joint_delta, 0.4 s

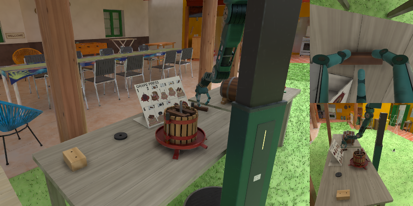R joints 22 18 60 20 -39 144, 521 -166 53, 4 -8 -100, -100 -1 -4, 54, tips 0 -36 153, 31 18 152, -30 18 152. Torso joints 806. Base. Camera -746 808 619, 86 -39 -34, -42 -91 -1

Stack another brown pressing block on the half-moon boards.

R500525399541572451494t500504500i497499500m503499500 B500500500
